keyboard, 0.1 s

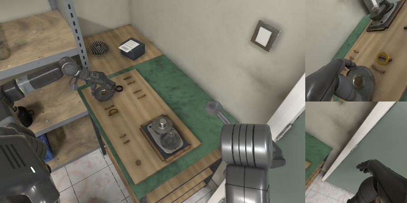R 243 494 228, 0 100 0, 89 0 45, 96, tips 15 -12 123, 21 106 124, 4 106 125, -13 107 122, -28 104 102. L -235 776 728, 7 99 11, -98 9 -16, 89, tips 15 6 125, 24 -98 126, 6 -98 125, -10 -40 59, -21 -40 53. Base. Camera 842, 1 76 65, 100 -2 0

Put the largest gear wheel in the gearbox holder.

L> d17 r8 s12 x15
